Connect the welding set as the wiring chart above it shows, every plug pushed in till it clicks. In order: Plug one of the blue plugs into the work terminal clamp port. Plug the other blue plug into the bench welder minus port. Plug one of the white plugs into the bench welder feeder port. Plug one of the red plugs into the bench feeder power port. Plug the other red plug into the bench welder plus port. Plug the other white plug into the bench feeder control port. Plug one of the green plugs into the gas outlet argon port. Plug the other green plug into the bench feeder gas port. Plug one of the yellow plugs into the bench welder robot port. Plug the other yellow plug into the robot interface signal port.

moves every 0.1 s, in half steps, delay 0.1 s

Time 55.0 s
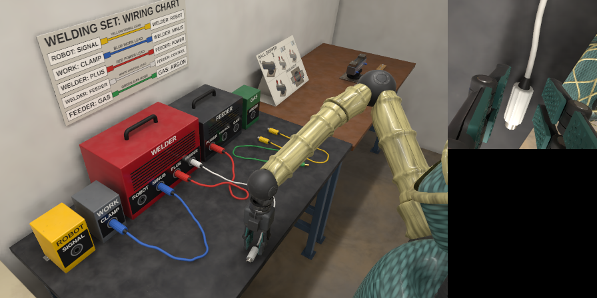C537 R527722427496600491589499454036e621623498

R500510500
R500504500500500502464
hold
hold
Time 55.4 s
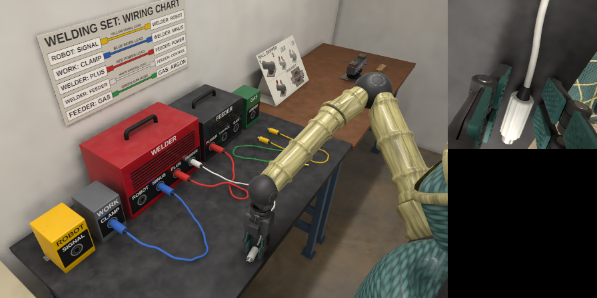C537 R527726427495600491589500454036e619625499

hold
hold
hold
R498480500
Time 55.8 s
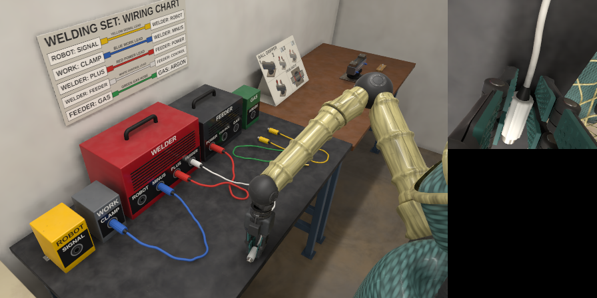C537 R527726427495599491589500454021e620625499

R499456506500504500500
R499436527500514500500e542484497
R499430551500526500500e557488500
R499444574500534498500e562494501
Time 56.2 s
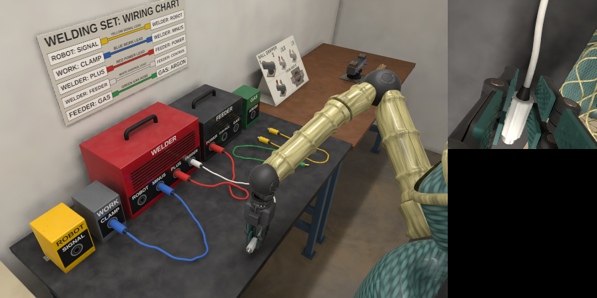C537 R527718430494599492587501450021e625622498

R500464586500536498500e558502504
R497478593502536500500e552508505
R498488597502536500500e544510505
R500496598502538498500e540512504
